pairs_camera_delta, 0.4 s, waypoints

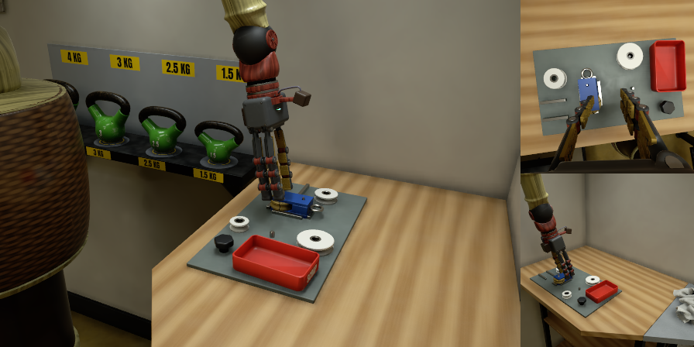R 38 23 896, 17 96 22, -47 28 -84, 55. Base. Camera 1303, 2 -92 -39

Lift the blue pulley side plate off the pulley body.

position x=+26 y=-6 z=+25 rotation rx=+7.8 ry=-7.3 rz=+7.5 | base forward=+0 left=+0 turn_left=+0.0
